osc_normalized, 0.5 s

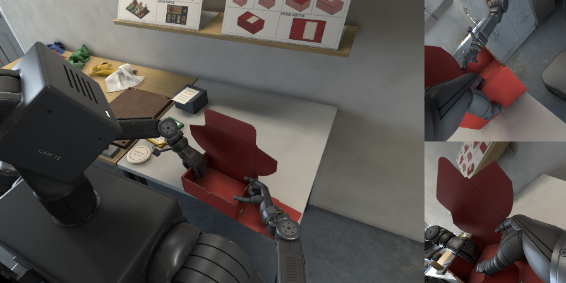R 453 -89 76, 0 100 -7, 100 0 -1, 48, tips 15 -1 104, 13 82 105, 5 37 63, -8 34 56, -18 33 50. L 471 101 26, -1 -6 -100, 15 99 -6, 3, tips 13 -31 103, 19 -47 104, 3 -48 104, -10 -47 102, -23 -48 91. Base. Camera -62 -314 817, 62 38 -69, 46 -89 -8

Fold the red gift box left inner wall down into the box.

[-0.003, -0.002, 0.001, 0.000, 0.000, 0.000, -0.22, -0.010, 0.001, -0.007, 0.000, -0.016, 0.007, 0.000, 0.000, 0.000, 0.000, 0.000, 0.000, 0.000, 0.000, 0.000, -0.005, -0.005, -0.023, 0.343, -0.042, 0.003, 0.99, -0.011, 0.042, 0.034, -0.002, -0.026, 0.013, 0.001, -0.017, 0.010, 0.003, -0.026, 0.010, 0.000, 0.000, 0.000, 0.000, 0.000, 0.000]
